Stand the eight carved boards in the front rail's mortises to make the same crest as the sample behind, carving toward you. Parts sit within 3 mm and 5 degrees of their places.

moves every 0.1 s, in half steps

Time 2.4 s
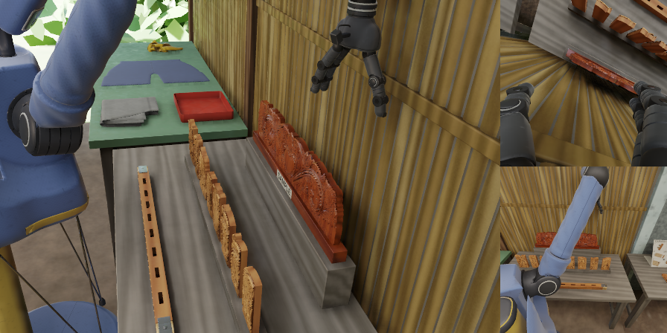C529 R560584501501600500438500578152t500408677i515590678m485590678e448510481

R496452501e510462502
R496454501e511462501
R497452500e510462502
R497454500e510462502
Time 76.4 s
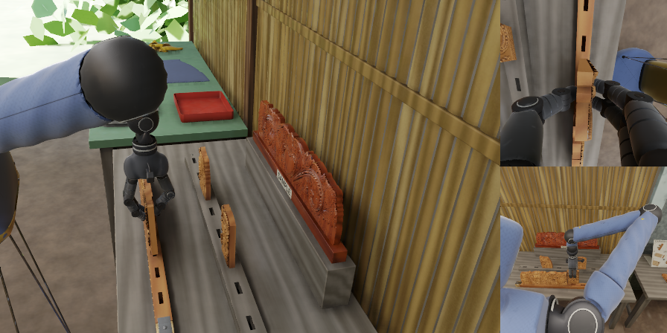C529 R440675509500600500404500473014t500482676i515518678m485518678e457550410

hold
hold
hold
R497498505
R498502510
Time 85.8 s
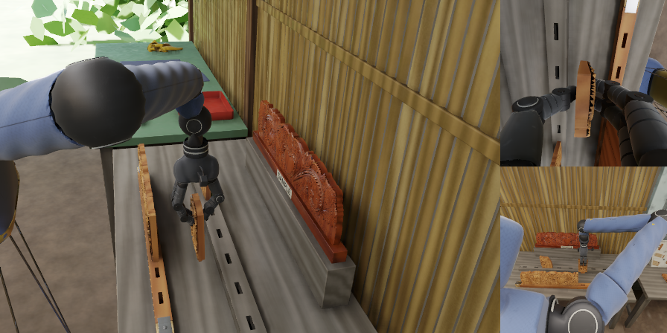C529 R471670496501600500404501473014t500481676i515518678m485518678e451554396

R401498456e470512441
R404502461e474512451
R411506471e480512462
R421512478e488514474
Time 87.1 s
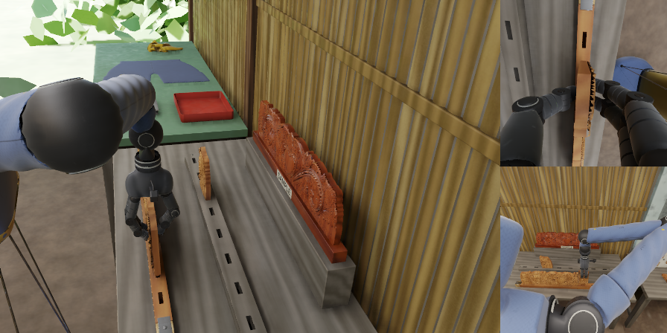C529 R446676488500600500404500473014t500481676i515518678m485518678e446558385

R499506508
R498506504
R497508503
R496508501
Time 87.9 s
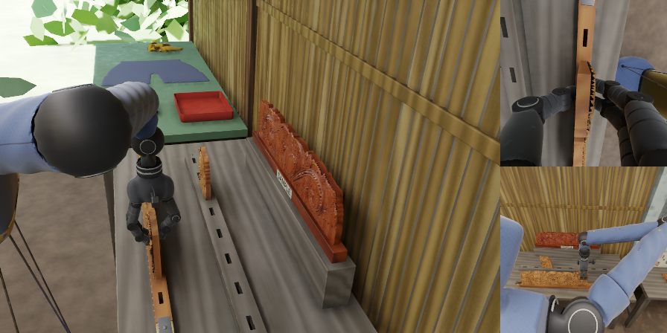C529 R446680488500600500404500473014t500481676i515518678m485518678e449560387

R496508501
R496508501
R498508501
R498508501e499506496
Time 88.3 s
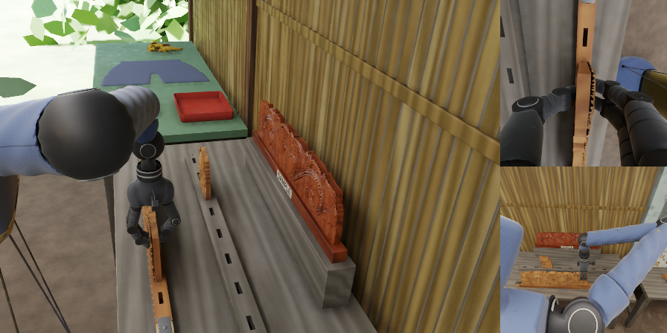C529 R446683488500600500404500473014t500481676i515518678m485518678e449561387

R498508501
R497496503
hold
hold
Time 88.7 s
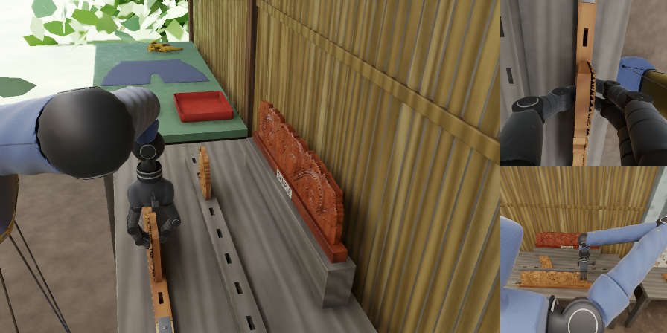C529 R446683488500600500404500473014t500481676i515518678m485518678e449561388

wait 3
R496498501t500521491i500482493m500483493
Rt500510496i500492497m500492497
Rt500499500i500501500m500501500
Rt500498500i500502500m500502500
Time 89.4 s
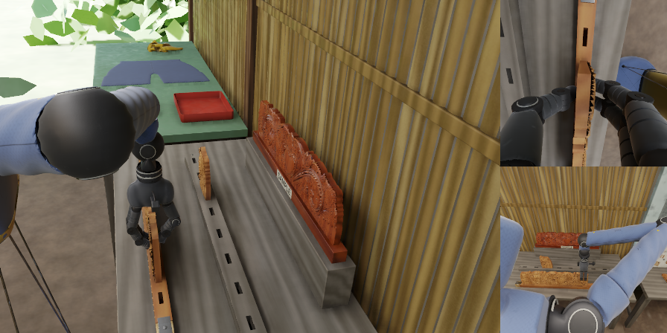C529 R446683488500600500404500473015t500481676i515518678m485518678e449561388

Rt500497500i500503500m500503500
hold
R498498501t500498500i500502500m500502500
hold
Ri500501500m500501500
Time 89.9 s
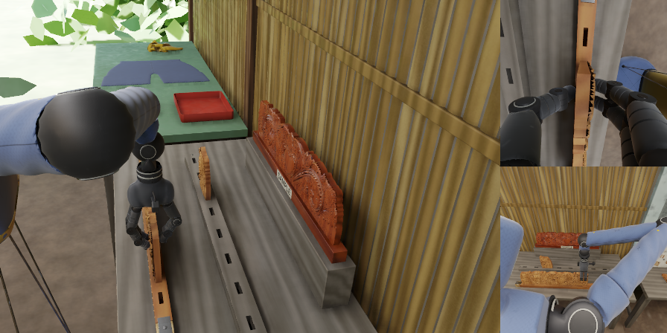C529 R446683488500600500404500473022t500477676i515522678m485522678e449561388

R495484507t500493500i500508500m500508500
R493466514t500493500
R491444523
R489426533t500497500
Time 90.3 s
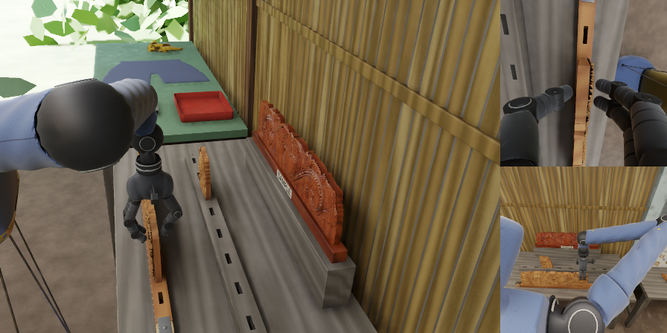C529 R446677491500600500404500473035t500471677i515529678m485529678e449558389

R492422549
R499434564e507450552
R509452584e518454574
R517468596500500500500e526464588
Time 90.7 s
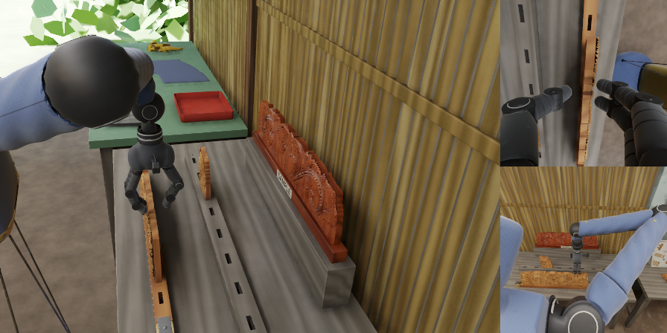C529 R446663504500600500404500473038t500469677i515530678m485530678e450546401

R520480604e531476595
R523488604e531486595
R525496605e531494595
R527500606e528498597
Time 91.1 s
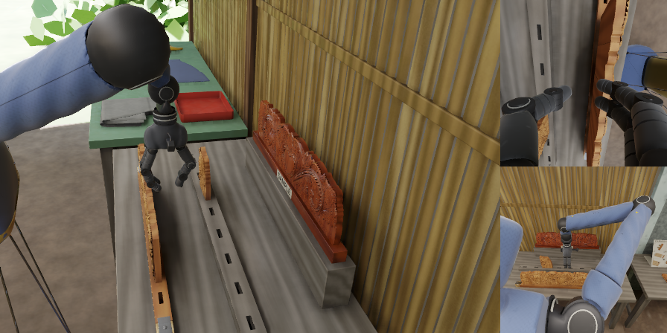C529 R451661525500600499404499473038t500469677i515530678m485530678e457541423

R526502604e525502594
R527502606e521504595
R526502604e518504592
R525502605e515506595
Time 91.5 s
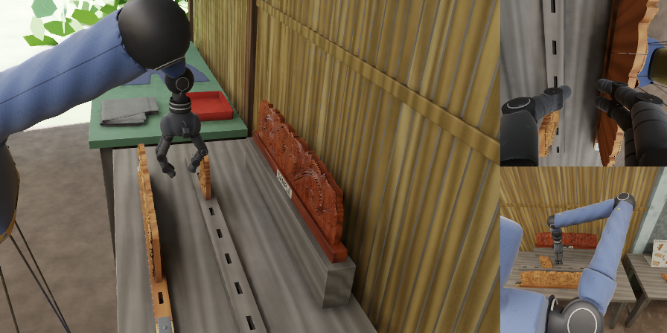C529 R458662547499600499404499473038t500469677i515530678m485530678e462541445

R525500605e513508595
R526502604e509512593
R529502604e504512594
R526504604e503516595
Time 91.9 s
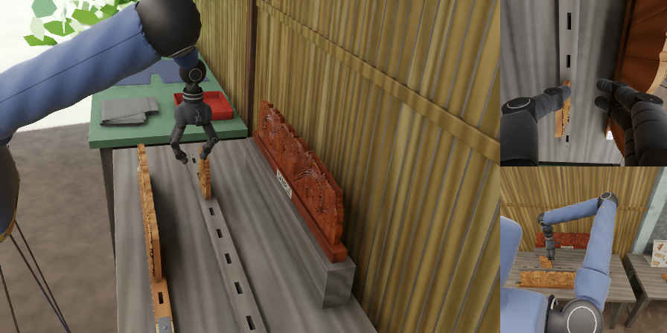C529 R464663569499600499404499473038t500469677i515530678m485530678e463542466

R524502598e499514588
R522500590e495512580
R517500569
R511500546
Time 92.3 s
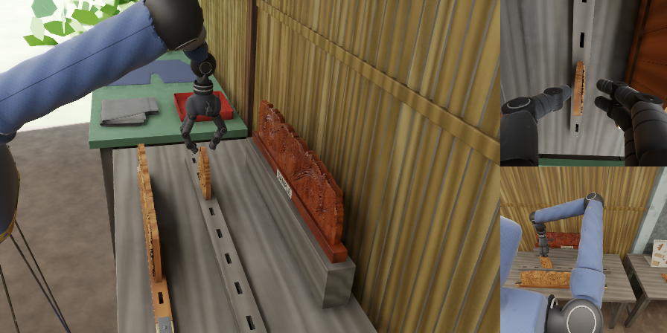C529 R469663586499600500404499473038t500469677i515530678m485530678e462544484

R505498525
hold
R498498501
hold
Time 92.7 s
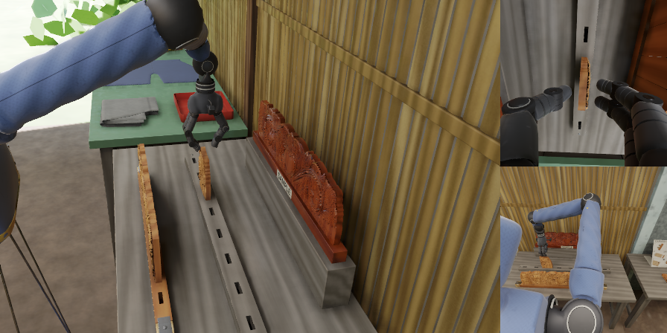C529 R470663591500600500404500473038t500469677i515530678m485530678e462544486

hold
hold
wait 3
R498518501i500499500
R498542501t500506499i500495499m500495499
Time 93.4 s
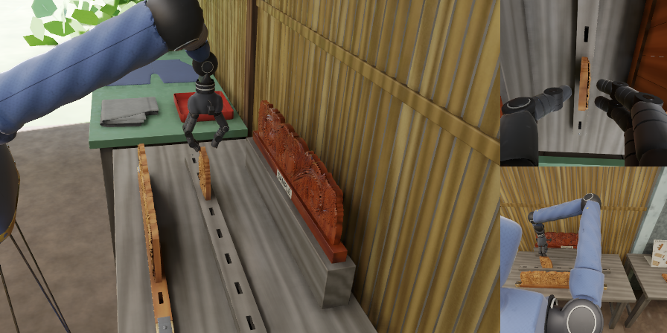C529 R470665591500600500404500473038t500469677i515530678m485530678e462545487

R498568501t500503500i500496500m500497500
R497580503t500505499i500496499m500496499e520550514
R496568501t500512496i500490497m500491497e516542513
R496546501t500504500i500495500m500496500e512532508
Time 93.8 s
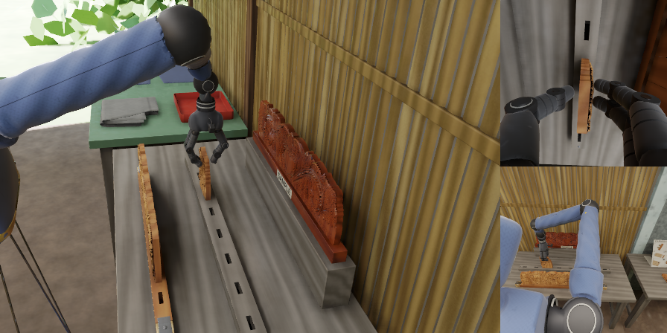C529 R470679591500600500404500473029t500474676i515525678m485526678e466554489

R497520500t500502501e507518502
Rt500494503i500504502m500499502
Rt500496501m500497501
Rm500496500
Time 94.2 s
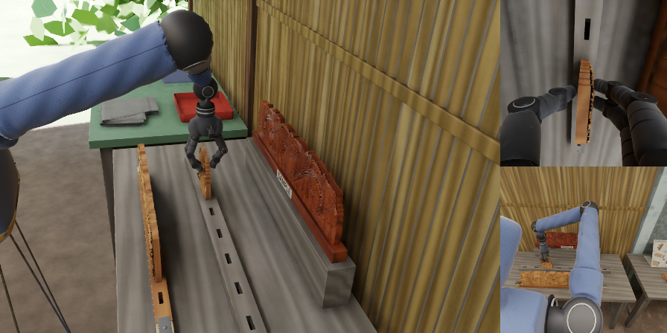C529 R470683591500600500404500473023t500476677i515523678m485522678e466556489

R497498503i500501500m500495500
Rm500495500
Rm500495500
Rm500495500
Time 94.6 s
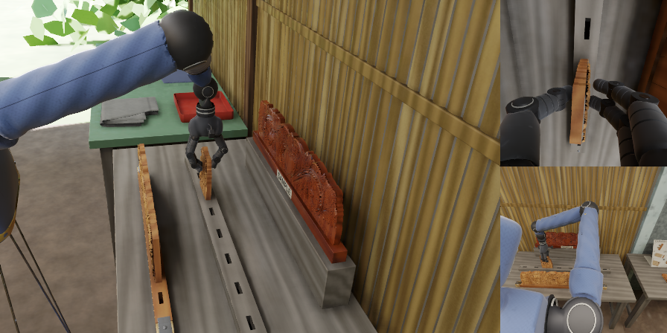C529 R470683591500600500404500473023t500474676i515524678m485517678e466556490

Rm500495500
Rt500506498i500495498m500496498
Rt500516494i500488496m500490495
Rt500524490i500482493m500484492
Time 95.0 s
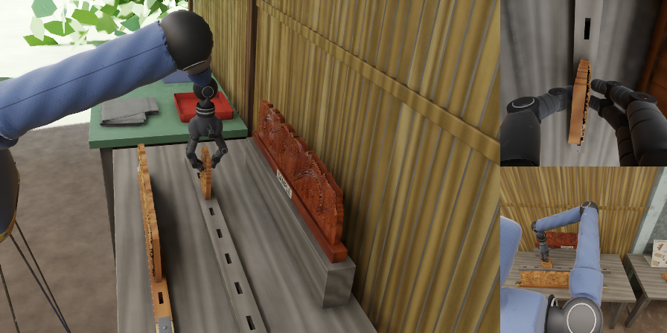C529 R470683591500600500404500473016t500478675i515518676m485515678e466556490

Ri500485495m500482492
Rt500520492m500479491
Ri500488496
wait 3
R497474500
R497452500
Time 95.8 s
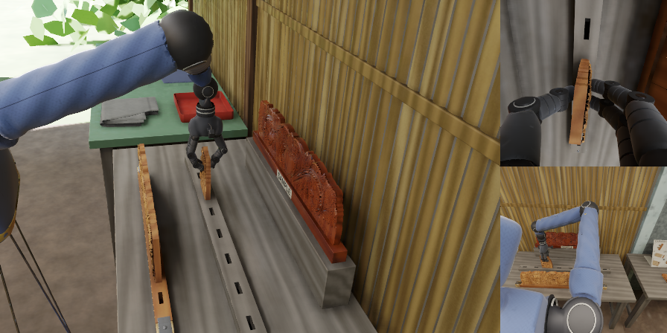C529 R470682591500600500404500473014t500479675i515516676m485515678e466555489

R490442498
R480446496
R457458487
R438476474e496482477
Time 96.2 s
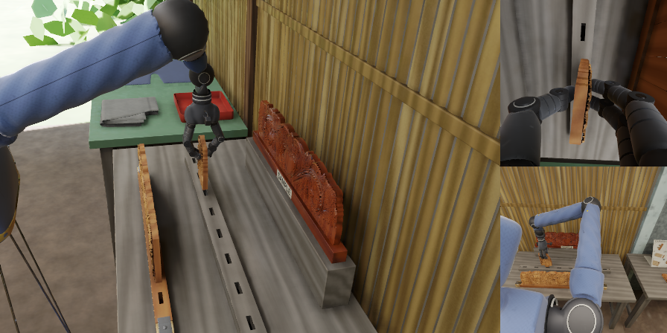C529 R468672590500600500404500473014t500479675i515517676m485514678e464549486

R440490451e502488459
R453494430e506494439
R475496406e511498414
R491498392e509500397
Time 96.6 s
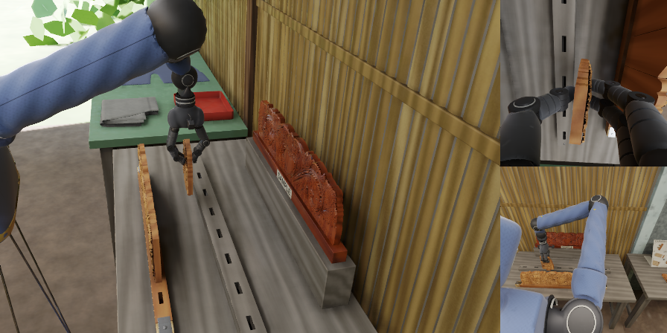C529 R456670575501600500404501473014t500479675i515517676m485515678e465546473

R506496384e506502387
R513498386e501504388
R516496386e497504386
R514496388e493508385
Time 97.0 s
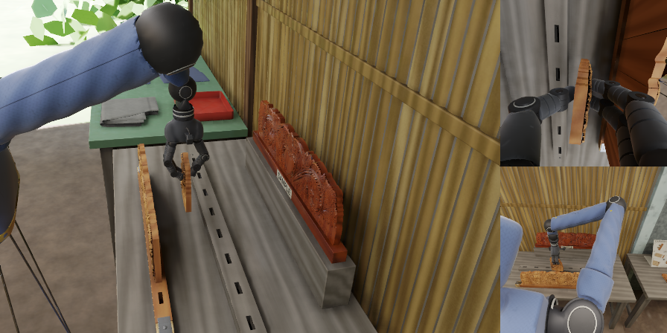C529 R459671551500600501404501473014t500479675i515517676m485515678e465546449

R516496386e488510384
R516498386e482510384
R516496389e478512385
R517496388e472516384
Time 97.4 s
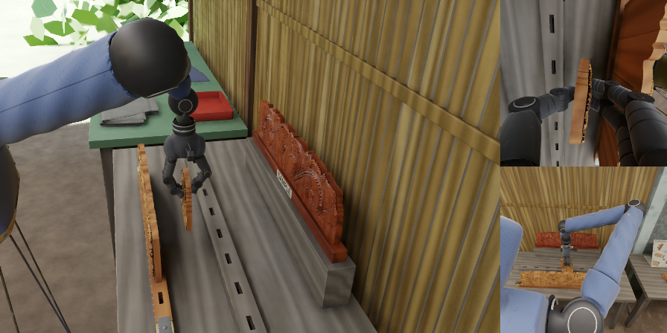C529 R462671527500600501404500473014t500479675i515517676m485515678e461548424

R514496388i500487495e468520385
R514496385e462522382
R516494389e459524388
R516496389e456528390
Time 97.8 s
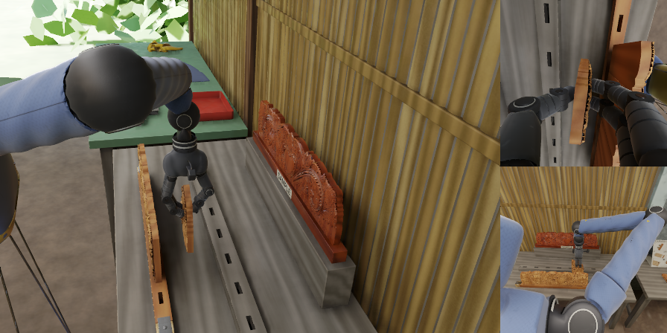C529 R466670503500600501404500473014t500479675i515516676m485514678e453552400

R516496386e450534390
R513496386e446538394
R507496388e441542398
R497498392e438544400
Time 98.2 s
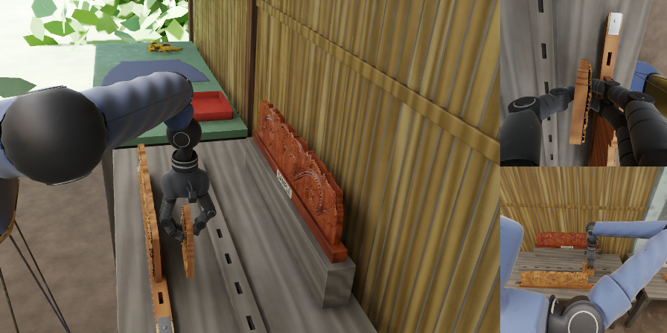C529 R469671478500600501404500473014t500479675i515516676m485514678e441559377

R480498412e444540416
R462498438e455534438
R443502464e468528456
R430508483e477524470
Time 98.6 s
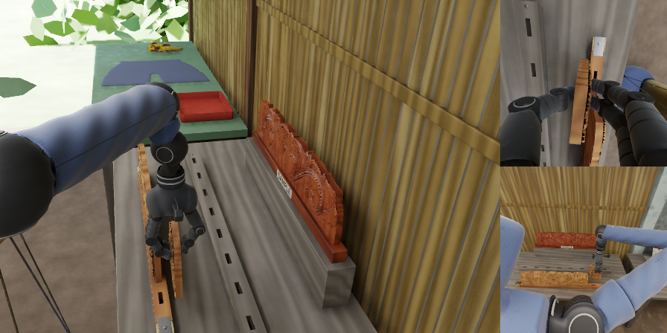C529 R462671464500600501404500473014t500479675i515516676m485514678e430567362

R441516495e488516484
R459518498
R479512500
hold
